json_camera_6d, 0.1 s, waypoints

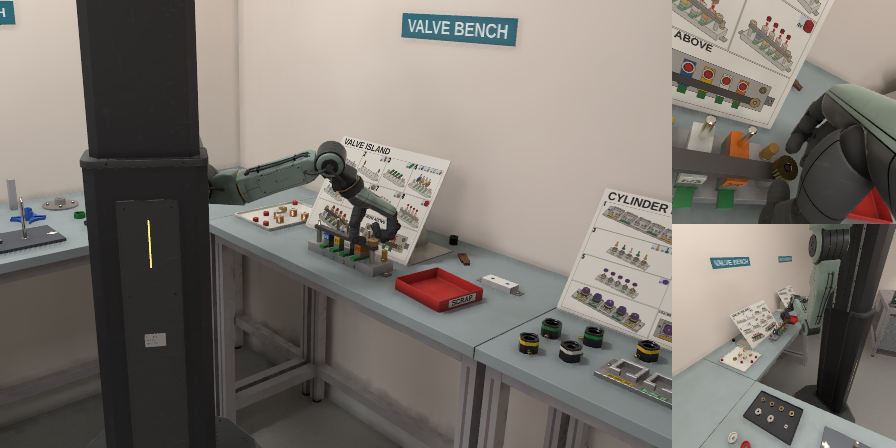R 95 52 1746, -2 95 31, 96 -7 28, 21, tips 22 28 129, 23 84 130, 8 53 89, -13 49 79. Base. Camera 666, 3 -95 -31
{"arm": {"position": [0.095, 0.052, 1.746], "rotation": [-0.290, -0.306, 0.907, 0.957, -0.069, 0.282], "gripper": 0.021, "thumb": [0.022, 0.028, 0.129], "index": [0.023, 0.084, 0.130], "middle": [0.008, 0.053, 0.089], "ring": [-0.013, 0.049, 0.079]}, "base": [0.000, 0.000, 0.000]}

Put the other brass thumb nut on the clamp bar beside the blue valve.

{"arm": {"position": [0.086, 0.020, 1.747], "rotation": [-0.303, -0.302, 0.904, 0.953, -0.075, 0.295], "gripper": 0.021, "thumb": [0.023, 0.028, 0.129], "index": [0.023, 0.084, 0.130], "middle": [0.008, 0.053, 0.090], "ring": [-0.013, 0.049, 0.079]}, "base": [0.000, 0.000, -0.001]}
